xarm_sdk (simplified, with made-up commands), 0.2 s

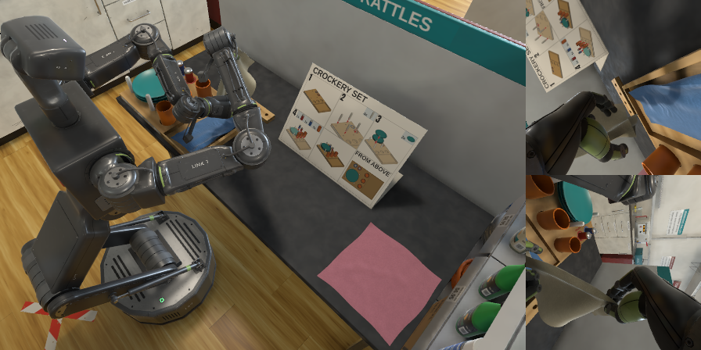R 548 14 1092, 69 4 -72, -5 100 0, 0, tips 15 35 125, 25 50 126, 6 49 126, -10 43 56, -22 41 51. L 474 8 924, 51 73 -46, -70 66 28, 61, tips 15 -9 124, 24 -84 125, 7 -85 125, -10 -40 67, -22 -40 59. Base. Camera 18 -760 1753, 37 44 -82, 76 -65 0
right.set_servo_cartesian([547.9, 13.8, 1091.8, 179.9, 44.1, -177.0])
right.set_gripper_position(0)
right.move_thumb(14.7, 35.4, 125.3)
right.move_index(24.5, 50.4, 125.6)
right.move_middle(6.4, 49.0, 126.3)
right.move_ring(-10.0, 42.9, 55.9)
right.move_little(-21.8, 41.5, 50.6)
left.set_servo_cartesian([474.1, 8.2, 924.4, 148.8, 57.6, -160.3])
left.set_gripper_position(537)
left.move_thumb(14.8, -8.9, 124.2)
left.move_index(23.8, -84.4, 125.4)
left.move_middle(6.5, -84.8, 124.9)
left.move_ring(-9.6, -39.8, 66.5)
left.move_little(-21.6, -39.6, 59.0)
base.move(0.0, 0.0, 0.0)

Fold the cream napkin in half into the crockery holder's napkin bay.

right.set_servo_cartesian([547.9, 13.7, 1091.9, 179.9, 44.1, -177.0])
right.move_thumb(15.9, 49.9, 120.6)
right.move_index(22.0, 42.8, 122.6)
right.move_middle(6.0, 42.1, 122.8)
right.move_ring(-10.2, 43.2, 55.7)
right.move_little(-21.4, 41.5, 50.5)
left.set_servo_cartesian([474.2, 8.2, 924.3, 148.8, 57.6, -160.3])
left.set_gripper_position(485)
left.move_thumb(14.8, -13.9, 124.3)
left.move_index(23.8, -79.4, 125.4)
left.move_middle(6.5, -79.8, 124.9)
left.move_ring(-9.6, -40.3, 66.1)
left.move_little(-21.5, -39.6, 59.1)
base.move(0.0, -0.2, 0.0)
